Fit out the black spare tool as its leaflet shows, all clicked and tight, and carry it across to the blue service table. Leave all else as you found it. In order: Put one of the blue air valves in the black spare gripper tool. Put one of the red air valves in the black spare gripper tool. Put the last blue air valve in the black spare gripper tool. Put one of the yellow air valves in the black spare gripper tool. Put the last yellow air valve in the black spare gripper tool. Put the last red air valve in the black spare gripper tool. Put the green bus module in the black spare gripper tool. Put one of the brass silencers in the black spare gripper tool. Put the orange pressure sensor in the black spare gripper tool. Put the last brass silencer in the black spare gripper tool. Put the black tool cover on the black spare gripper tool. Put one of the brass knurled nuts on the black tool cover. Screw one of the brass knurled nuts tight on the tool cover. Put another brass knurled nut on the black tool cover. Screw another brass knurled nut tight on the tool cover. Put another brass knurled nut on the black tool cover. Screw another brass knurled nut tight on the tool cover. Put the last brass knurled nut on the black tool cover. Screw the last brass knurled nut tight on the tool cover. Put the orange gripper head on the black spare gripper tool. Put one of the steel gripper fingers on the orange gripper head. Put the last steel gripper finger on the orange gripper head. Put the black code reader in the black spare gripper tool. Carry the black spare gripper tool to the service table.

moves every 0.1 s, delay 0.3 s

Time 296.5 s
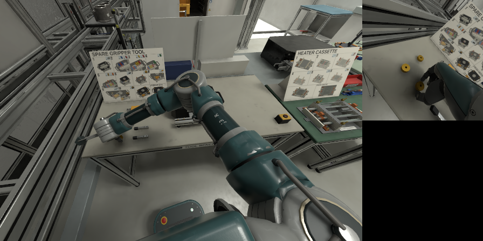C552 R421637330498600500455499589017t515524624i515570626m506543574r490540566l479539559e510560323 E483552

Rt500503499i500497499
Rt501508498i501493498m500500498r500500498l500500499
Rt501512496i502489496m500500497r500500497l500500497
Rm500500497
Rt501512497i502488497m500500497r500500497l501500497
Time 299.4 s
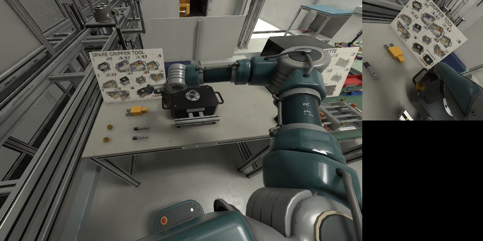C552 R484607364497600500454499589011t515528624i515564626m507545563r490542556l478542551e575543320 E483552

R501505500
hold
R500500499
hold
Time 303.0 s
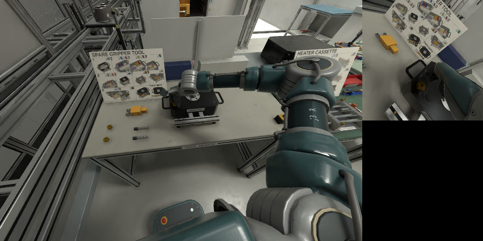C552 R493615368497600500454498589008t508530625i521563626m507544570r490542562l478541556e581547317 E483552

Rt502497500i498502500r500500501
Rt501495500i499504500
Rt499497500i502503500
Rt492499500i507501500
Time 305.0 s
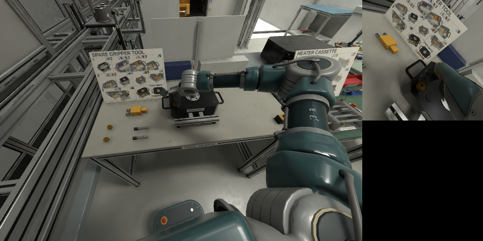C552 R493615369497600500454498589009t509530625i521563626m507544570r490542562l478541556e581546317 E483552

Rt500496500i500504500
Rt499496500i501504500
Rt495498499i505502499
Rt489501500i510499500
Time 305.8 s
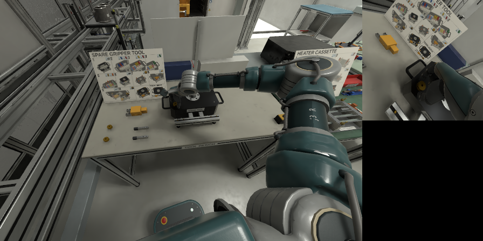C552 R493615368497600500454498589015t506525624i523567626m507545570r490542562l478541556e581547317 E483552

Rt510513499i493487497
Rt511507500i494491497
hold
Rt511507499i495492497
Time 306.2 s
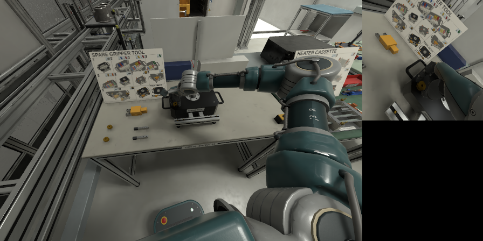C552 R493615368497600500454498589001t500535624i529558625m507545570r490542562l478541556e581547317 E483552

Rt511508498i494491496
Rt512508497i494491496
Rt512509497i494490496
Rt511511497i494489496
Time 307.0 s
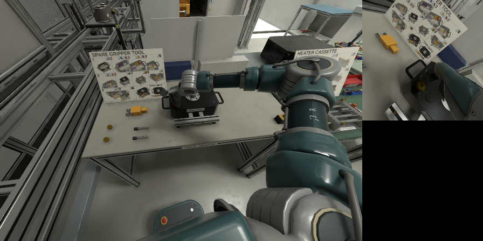C552 R493615368497600500454498589010t510529625i518563626m507545570r490542562l478541556e581547317 E483552

Rt500495500i500504500
Rt497497499i503503499
Rt491500500i508500500
Rt487505500i513496500
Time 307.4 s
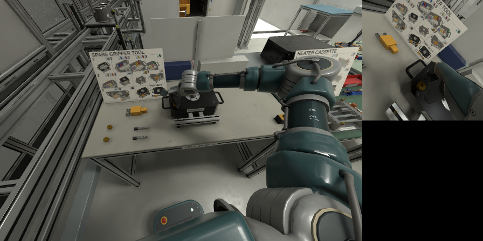C552 R493615368497600500454498589014t514527625i515566626m507545570r490542562l478541556e581547317 E483552

Rt487508500i513493500
Rt493508500i507492500
Rt501510500i499491499
Rt509512499i494488497
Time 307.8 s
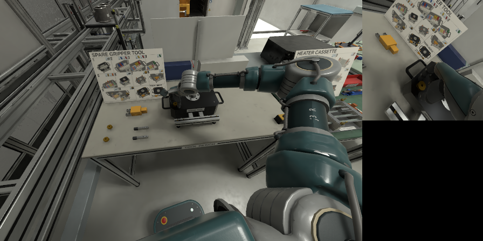C552 R493615368497600500454498589013t503527625i526566626m507545570r490542562l478541556e581547317 E483552

Rt510512498i493488496
Rt511507499i494491497
Rt511506499
Rt512506499i495491497
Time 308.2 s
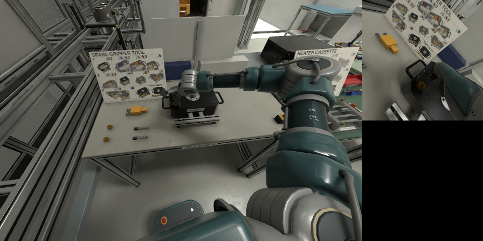C552 R493615368497600500454498589000t500536624i529558626m507545570r490542562l478541556e581547317 E483552

Rt511508498i494491496
Rt512509497i494491495
Rt512510497i494490496
Rt511511496i495489496
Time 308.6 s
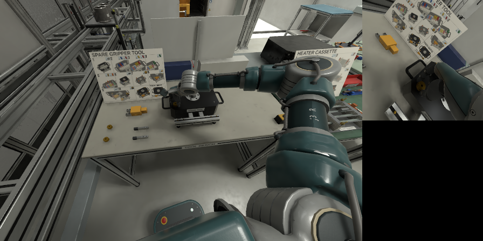C552 R493615368497600500454498589005t504532625i526560626m507545570r490542562l478541556e581547317 E483552

Rt510512496i496488496
hold
Rt502498500i498502500
Rt500495500i499505500
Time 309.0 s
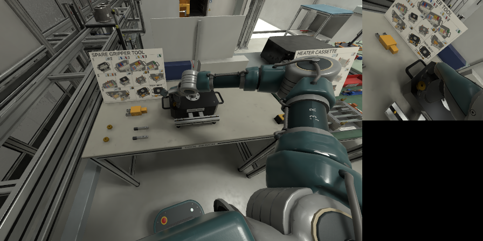C552 R493615368497600500454498589010t511529624i518564626m507545570r490542562l478541556e581547317 E483552

Rt499496500i501504500
Rt494498500i506501500
Rt488503500i512497500
Rt486507500i514494500
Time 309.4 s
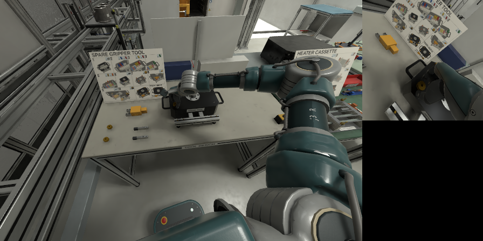C552 R493615368497600500454498589015t514526624i515567626m507545570r490542562l478541556e581547317 E483552

Rt490508500i510492500
Rt498509500i502492499
Rt506511499i495489497
Rt510512498i493488496
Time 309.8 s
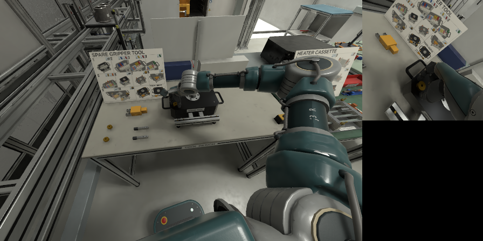C552 R493615368497600500454498589010t500529625i529564626m507545570r490542562l478541556e581547317 E483552

Rt511507499i494491497
hold
Rt511507499i494492497
Rt511508498
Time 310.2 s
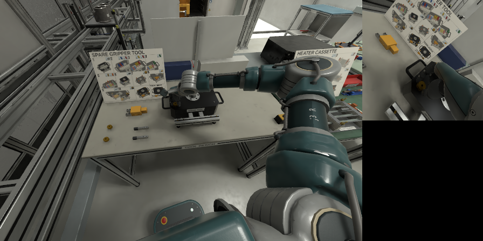C552 R493615368497600500454498589001t500536624i529558625m507545570r490542562l478541556e581547317 E483552

Rt512509497i494491496
Rt512510497i494490496
Rt511511497i494489496
Rt510512496i495488496
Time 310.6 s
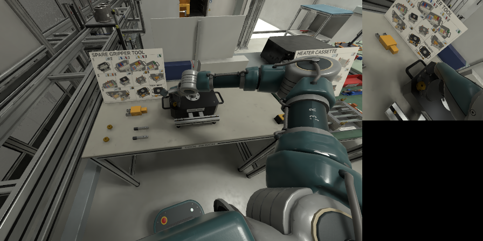C552 R493615368497600500454498589006t505532625i525561626m507545570r490542562l478541556e581547317 E483552

Ri497488496
Rt503499499i498501499
Rt501496500i500504500
Rt500496500i501504500
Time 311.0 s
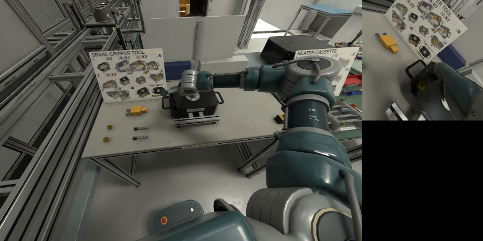C552 R493615368497600500454498589010t513529625i516564626m507545570r490542562l478541556e581547317 E483552

Rt496497500i504502500
Rt490501500i509499500
Rt486505500i513495500
Rt487508500i512493500
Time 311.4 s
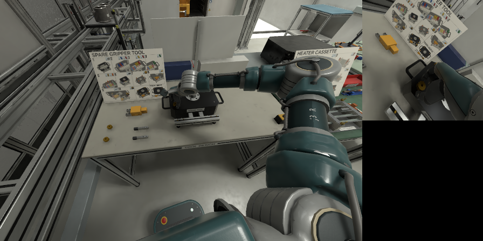C552 R493615368497600500454498589016t514525624i516568626m507545570r490542562l478541556e581547317 E483552

Rt494509500i505492500
Rt503511499i498490498
Rt509512499i493488497
Rt512507499
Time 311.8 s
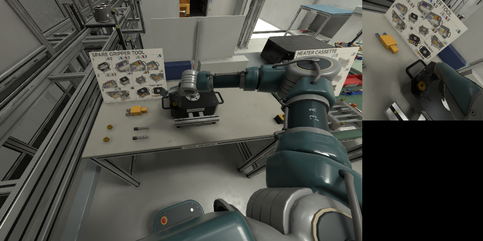C552 R493615368497600500454498589008t498530625i531562626m507545570r490542562l478541556e581547317 E483552

hold
Ri495491497
Rt510508498i494491496
Rt511508498i493491496
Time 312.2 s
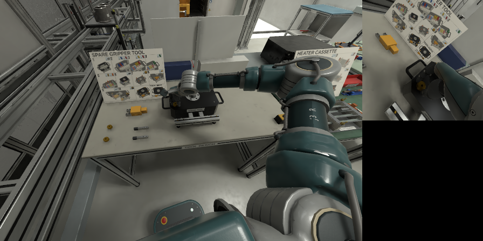C552 R493615368497600500454498589002t502535624i528559626m507545570r490542562l478541556e581547317 E483552

Rt512509497
Rt512510497i495490496
Ri495489496
Rt510512496
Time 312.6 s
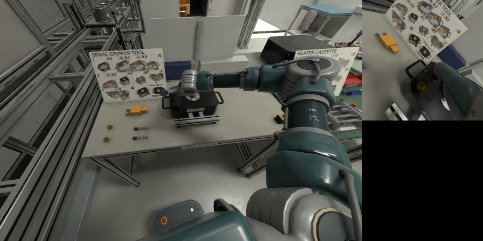C552 R493615368497600500454498589007t506531625i523562626m507545570r490542562l478541556e581547317 E483552

Rt504499499i496500499
Rt502497500i498502500
Rt500496500i499504500
Rt498497500i502503500
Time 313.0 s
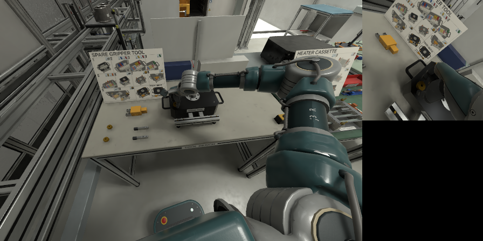C552 R493615368497600500454498589011t513529624i516564626m507545570r490542562l478541556e581547317 E483552

R500500499t493499500i508501500
Rt487503500i512497500
Rt486507500i513493500
Rt491508500i508492500
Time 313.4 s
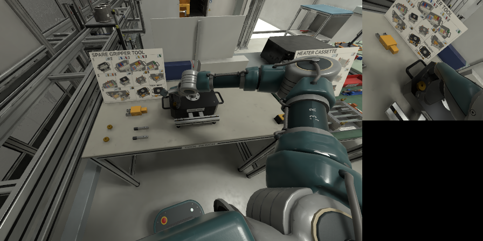C552 R493615368497600500454498589016t513525624i516568626m507545570r490542562l478541556e581547317 E483552

Rt500510500i501491499
Rt508512499i495489497
Rt511512498i493488496
Rt511507499i494491497
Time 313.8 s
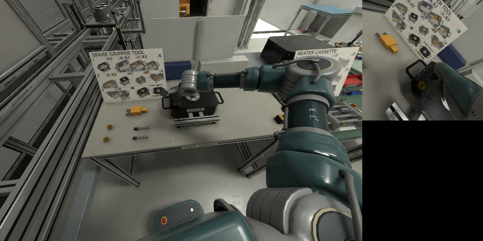C552 R493615368497600500454498589006t498531625i531561626m507545570r490542562l478541556e581547317 E483552

hold
Rt511506499i494491496
Rt511508498i494491496
Rt511508498i493490496
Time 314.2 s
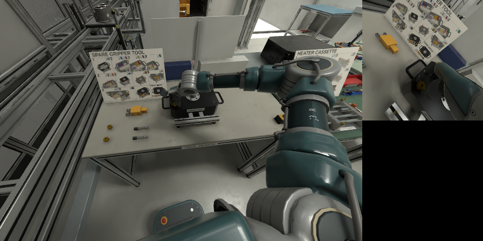C552 R493615368497600500454498589002t502535624i528559626m507545570r490542562l478541556e581547317 E483552

Rt511510497i494490496
Rt511511496i495489496
Rt510512496i496488496
hold
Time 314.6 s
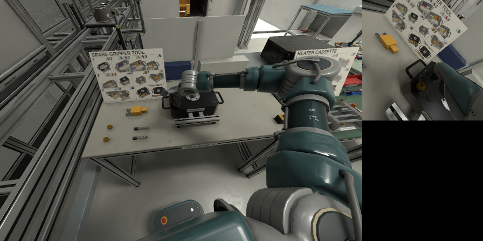C552 R493615368497600500454498589008t507531625i522563626m507545570r490542562l478541556e581547317 E483552

Rt502498500i498501500
Rt500496500i500504500
Rt499495500i501504500
Rt495498500i505502500
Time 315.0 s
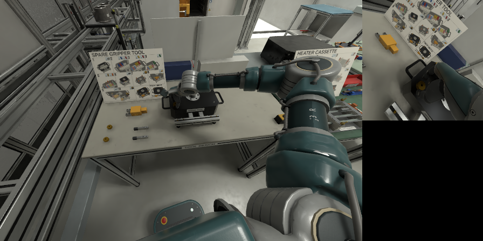C552 R493615368497600500454498589011t514529625i515564626m507545570r490542562l478541556e581547317 E483552

Rt489501500i510498500
Rt485506500i513494500
Rt488508499i511493499
Rt496509499i504492499
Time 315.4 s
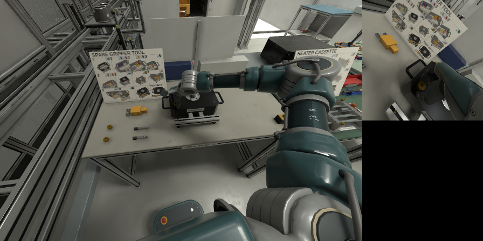C552 R493615368497600500454498589017t511525625i519568626m507545570r490542562l478541556e581547317 E483552

Rt505511499i497490498
Rt510512499i493487497
Rt511507500i494490497
Rt511506500
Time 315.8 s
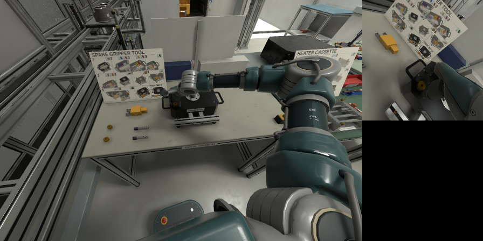C552 R493615368497600500454498589004t498533624i531559625m507545570r490542562l478541556e581547317 E483552

Rt511506499i494491496
Rt511507498i493491496
Rt511508498i493491496
Rt512509497i494490496
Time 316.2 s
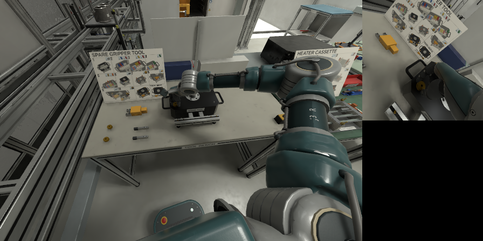C552 R493615369497600500454498589003t502534625i528559626m507545570r490542562l478541556e581547317 E483552

Rt511511497i495489496
Rt510512496i495488496
Rt509512496
Rt503499499i497500499
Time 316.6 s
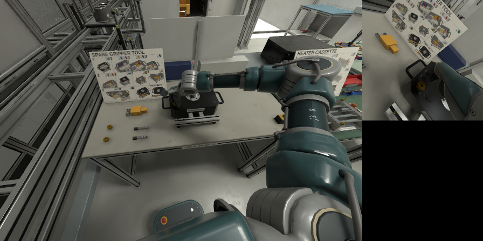C552 R493615368497600500454498589009t508530625i521563626m507545570r490542562l478541556e581547317 E483552

Rt501497500i500503500
Rt500496500i500504500
Rt497497500i503503500
Rt491500500i508500500
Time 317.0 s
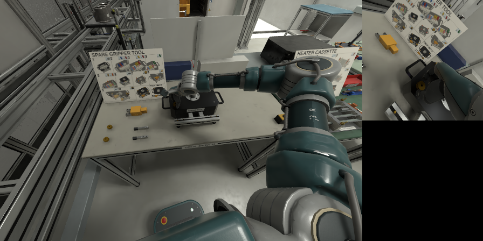C552 R493615368497600500454498589012t514528624i515565626m507545570r490542562l478541556e581547317 E483552

Rt486504500i513496500
Rt486507500i513493500
Rt493508500i507492500
Rt502510499i499490498
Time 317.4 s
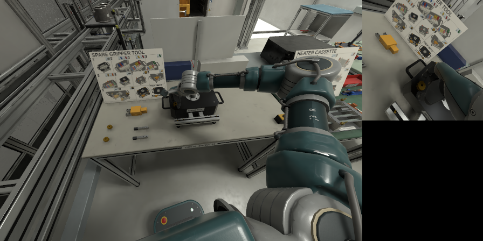C552 R493615368497600500454498589016t508525624i521568626m507545570r490542562l478541556e581547317 E483552

Rt509512499i494488497
Rt510512498i493488496
Rt510506500i494491497
Rt511506500
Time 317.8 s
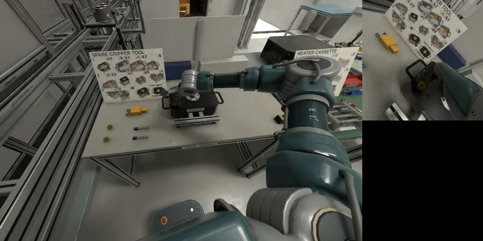C552 R493615368497600500454498589001t500535624i530558625m507545570r490542562l478541556e581547317 E483552

Rt511506499i494491497
Rt512508498i494491496
Rt512509497i494491496
Rt512510497i494490496
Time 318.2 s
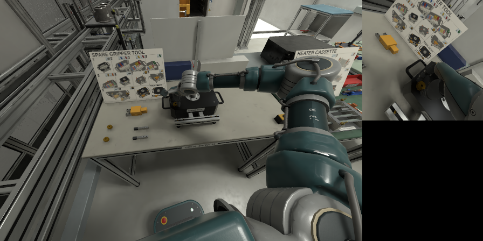C552 R493615368497600500454498589003t503534625i527559626m507545570r490542562l478541556e581547317 E483552

Rt511511496i495489496
Ri496488496
Rt508513496
Rt502498500i498502500
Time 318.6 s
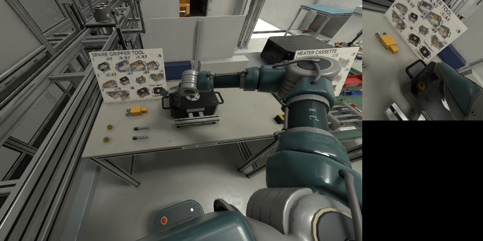C552 R493615368497600500454498589009t510530625i520563626m507545570r490542562l478541556e581547317 E483552

Rt500495500i499505500
Rt498495500i500504500
Rt494498500i506501500
Rt488503500i511497500
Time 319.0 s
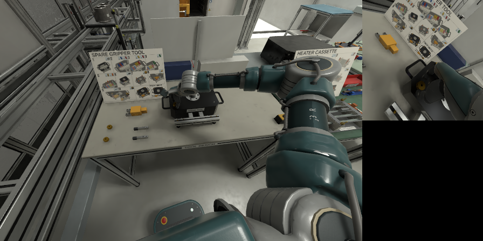C552 R493615368497600500454498589012t514528625i516566626m507545570r490542562l478541556e581547317 E483552

Rt486507500i514493500
Rt490508499i510492499
Rt498509500i502492499
Rt506511499i495490497
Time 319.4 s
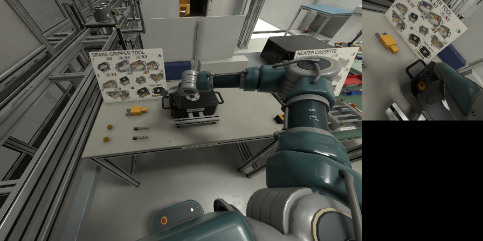C552 R493615368497600500454498589014t505526625i524566626m507545570r490542562l478541556e581547317 E483552

Rt510512499i493488497
Rt511507499i495491497
Ri495491497
Rt511506499i494491497
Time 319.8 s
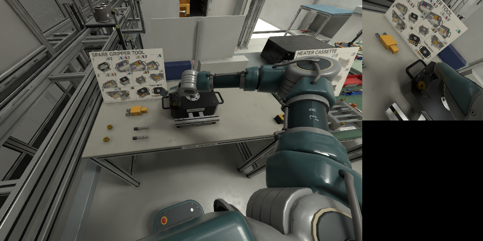C552 R493615368497600500454498589001t500535624i529559625m507545570r490542562l478541556e581547317 E483552

Rt511507498i494491496
Rt511508498i493491496
Rt512510497i494490496
Ri494489496
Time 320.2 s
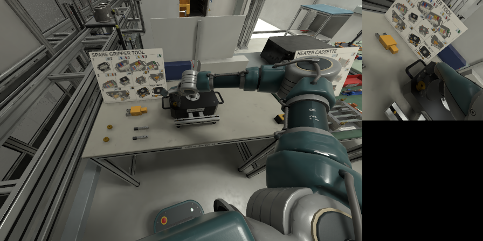C552 R493615368497600500454498589005t504533625i526560626m507545570r490542562l478541556e581547317 E483552

Rt510512496i496488496
hold
Rt503499499i498501499
Rt501496500i499504500
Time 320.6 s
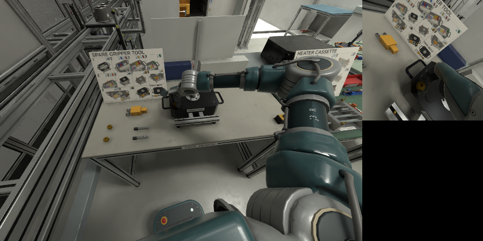C552 R493615368497600500454498589010t511529625i518564626m507545570r490542562l478541556e581547317 E483552

Rt500495500i500504500
Rt496497500i504502500
R499500499t490501500i509499500
Rt486506500i513495500
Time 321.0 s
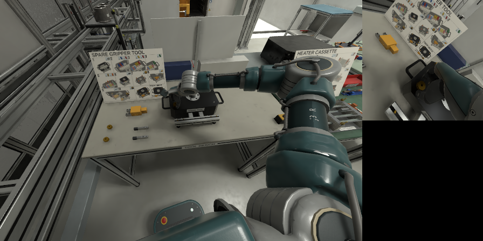C552 R493615368497600500454498589014t514526624i515567626m507545570r490542562l478541556e581547317 E483552

Rt487508500i512493500
Rt494508499i505492499
Rt503510499i498490498
Rt509512499i493488497
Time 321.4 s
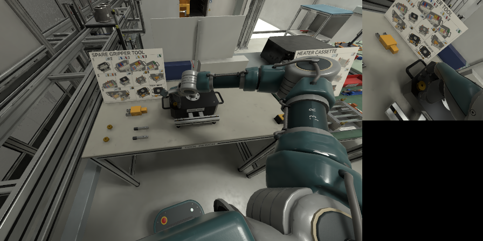C552 R493615368497600500454498589012t502528625i527565626m507545570r490542562l478541556e581547317 E483552

Rt512508500
hold
Rt511507499i495491497
Rt511507498i494491496
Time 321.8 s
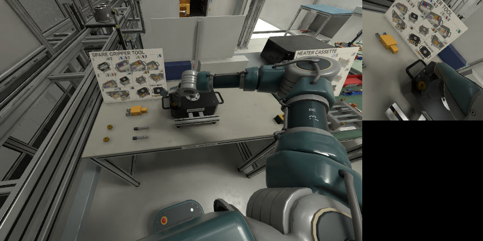C552 R493615368497600500454498589001t500535624i528558626m507545570r490542562l478541556e581547317 E483552

Rt511508498i493491496
Rt511509497i493490496
Rt511511497
Rt511512496i496489496
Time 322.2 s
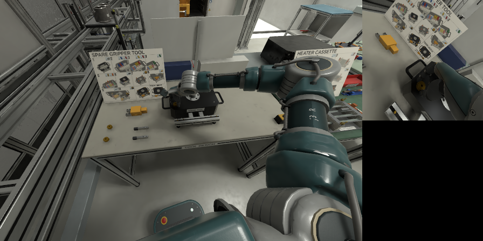C552 R493615368497600500454498589006t504532625i525561626m507545570r490542562l478541556e581547317 E483552

Ri497488496
Rt504500499i496500499
Rt501497500i498502500
Rt500495500i499504500
